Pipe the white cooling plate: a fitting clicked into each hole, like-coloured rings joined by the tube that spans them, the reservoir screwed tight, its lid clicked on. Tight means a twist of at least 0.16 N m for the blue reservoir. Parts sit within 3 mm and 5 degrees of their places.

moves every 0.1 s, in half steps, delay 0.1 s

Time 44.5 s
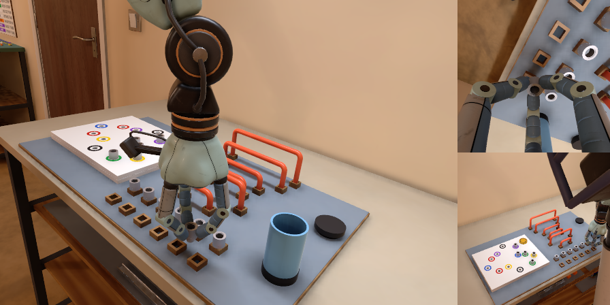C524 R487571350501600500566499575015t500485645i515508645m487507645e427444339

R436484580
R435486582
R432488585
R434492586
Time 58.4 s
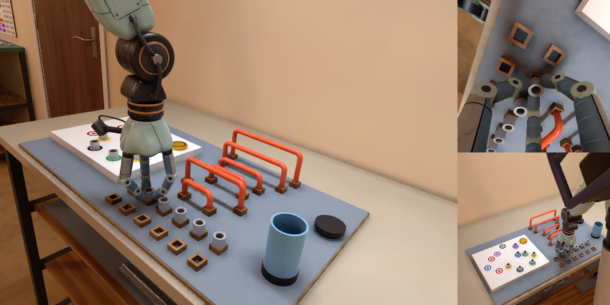C524 R466581381500600500566500575016t500486646i515509646m485508646e426447351

Rt500507497i490494495m510494495
Ri489494494m511494494
R500498500t500507497
R500484500
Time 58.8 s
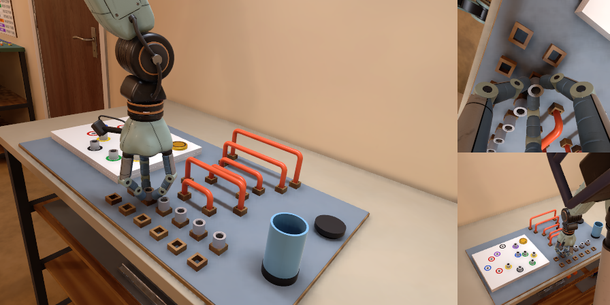C524 R466581381500600500566500575015t500486646i515508646m486507646e426447351

R500468506m510495495
R498454528
R493448557
R489458581
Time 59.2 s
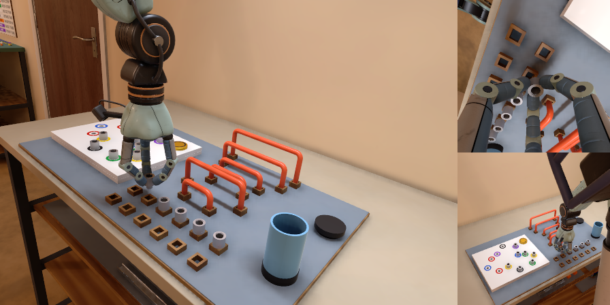C524 R466572388500600500566500575015t500487646i515508646m486507646e421445350

R488472596
R488480602
R486486601
R486490601i490495495m511496495
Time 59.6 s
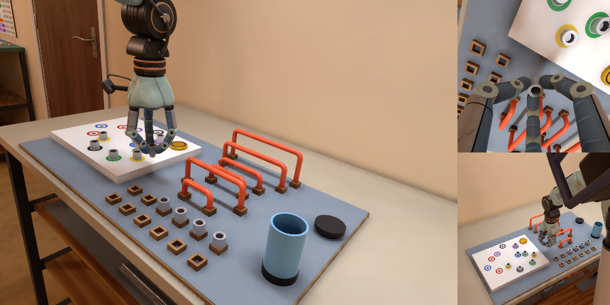C524 R463567409500600500566500575015t500487646i515508646m486507646e421448358

R486492601
R486496604
R486500601
R488502599
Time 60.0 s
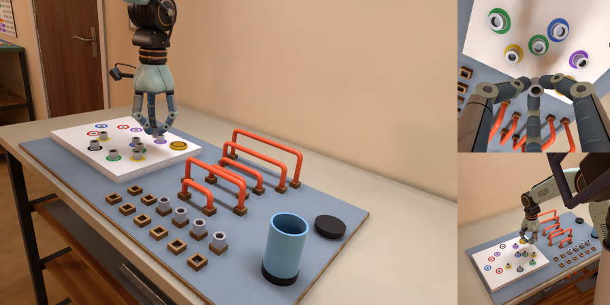C524 R460566432500600499566500575015t500487646i515508646m486508646e422455369

R488504602
R488508599
R486512595
R489520584
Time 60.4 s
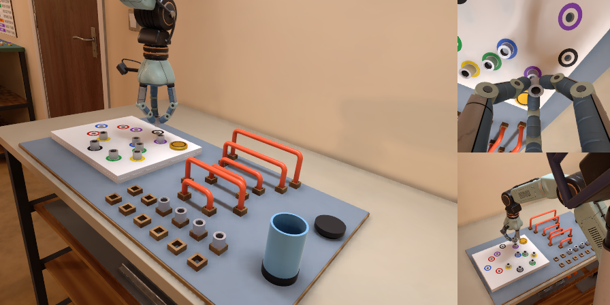C524 R457568454500600499566501575015t500487646i515508646m486508646e423467383

R493524565
R495524537
R497522514
R500512503
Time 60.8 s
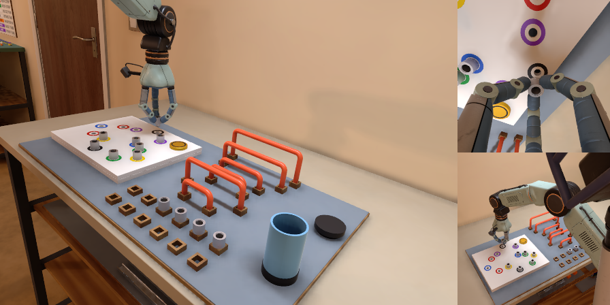C524 R455573463500600500566500575015t500487646i515508646m486508646e424476390

hold
R500500500
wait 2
R499504501
R499510504
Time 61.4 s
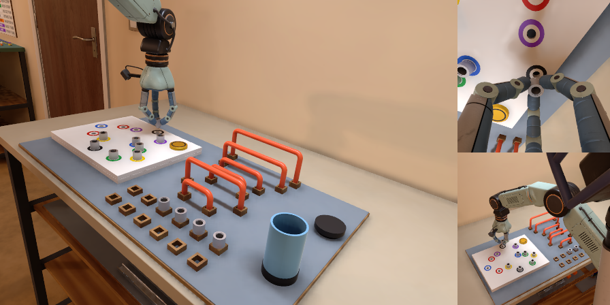C524 R455573463500600500566500575015t500487646i515508646m486508646e424476390

R499512504
R499512501
R500516500
R500520500
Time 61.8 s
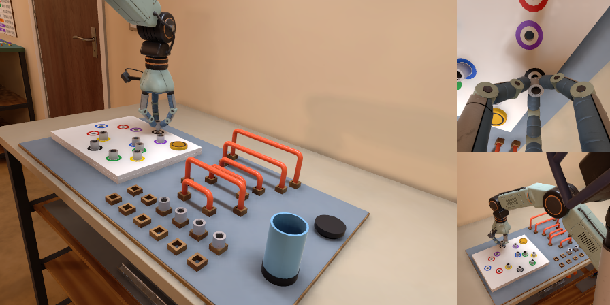C524 R455576464500600500566500575015t500487646i515508646m486508646e424477391

R500514500
hold
hold
hold
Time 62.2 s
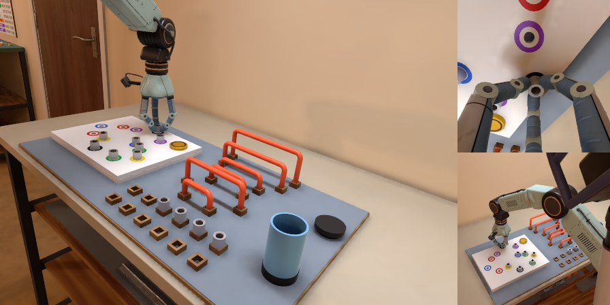C524 R455579464500600500566500575015t500487646i515508646m486508646e424478391

R500504500t500513493i481491489m519492489
R500510500t500522487i471484479m529485479
R500514500t500526483i466482473m533483473
R500518500
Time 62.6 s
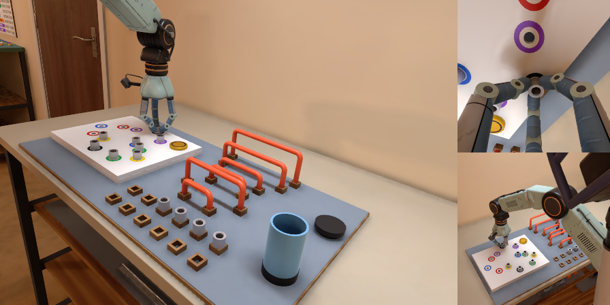C524 R455579464500600500566499575012t500488645i515508645m487507645e424478392

R500524500t500524484m532484475
R500526500i467482474
R500526500t500524484i467481474m531483475
hold
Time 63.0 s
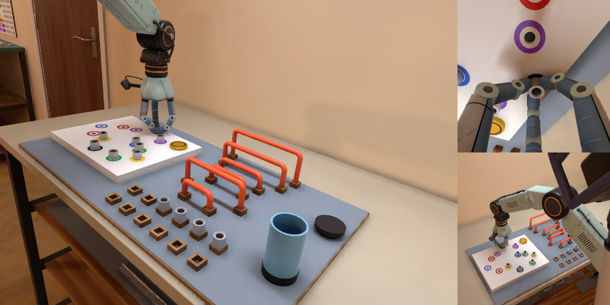C524 R455580464501600501566499575012t500489644i514508645m488506644e425479392

hold
R500510503t500513493i482489490m517491490
R499496501t500501500i499500500m501500500
R500482500t500498500i501501500m499501500
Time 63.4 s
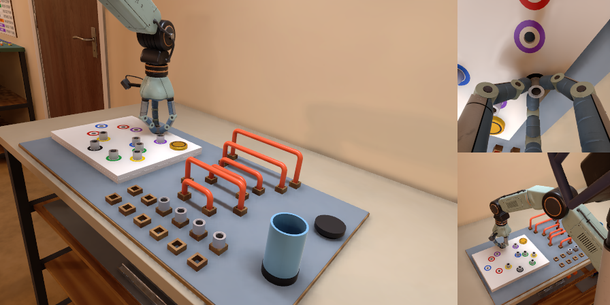C524 R455580464500600500566500575014t500487645i515508646m486506645e424478391

R501466496t500497500i503502500m497502500
R507452473t500488500i509505500m492505500
R512452445t500486501i510505500m490507501
R517460419i507504501
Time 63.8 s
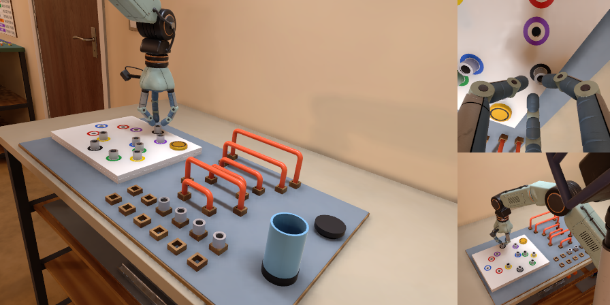C524 R457570456500600501566499575035t500475646i524513646m478512646e424471386

R520474408
R522484402
R522490402
R521492401t500499500
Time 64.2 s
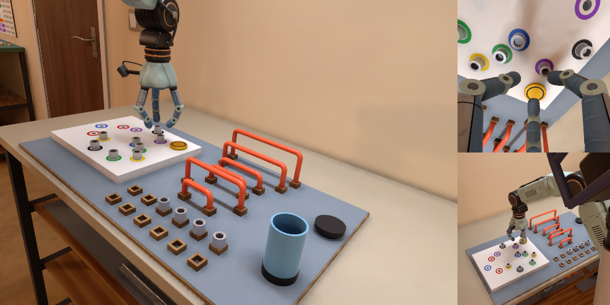C524 R461567437500600501566499575041t500472646i525514647m475514646e424458372

R521494401
R521496403
R521500401
R522502402
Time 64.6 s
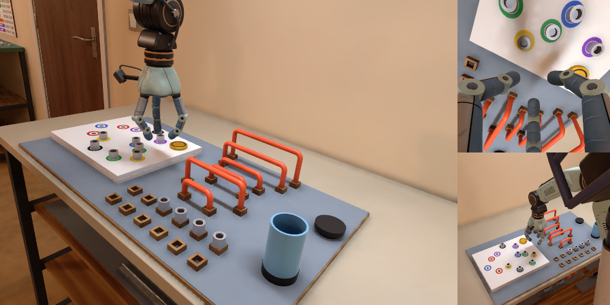C524 R466566415500600501566499575041t500471646i525514647m475514646e423450360

R522502399
R521506403
R522510402
R521512403
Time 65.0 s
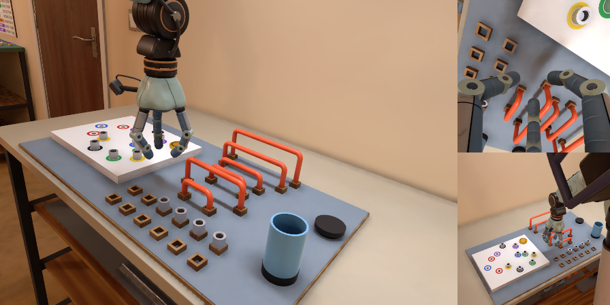C524 R471567393500600501566499575041t500471646i525514647m475514646e422445351

R520514408
R517520422
R513524440
R508524463
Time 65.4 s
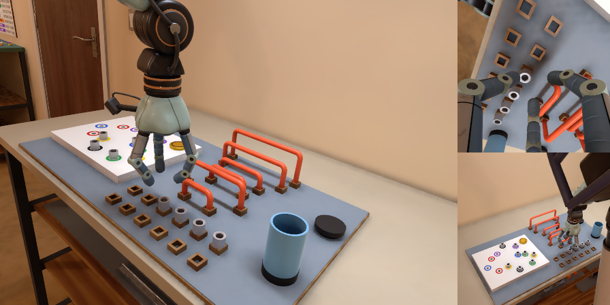C524 R474571376500600501566499575041t500471646i525514647m475514646e423444346

R504520484
R500512497
R500504500
hold
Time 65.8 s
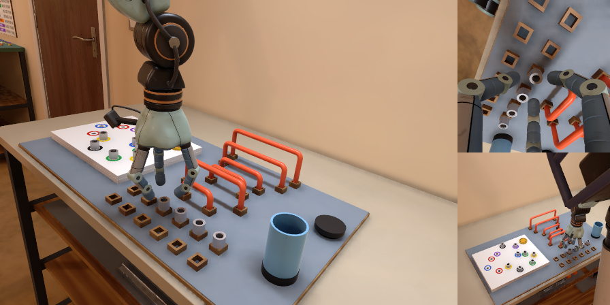C524 R475574374500600501566500575041t500471646i525514647m475514646e425445346

hold
R500520500t500511500i490494500m509495500
R501536501
R501534501t500511501i489494500m510495501
R500524500t500502499i496498498m503498499
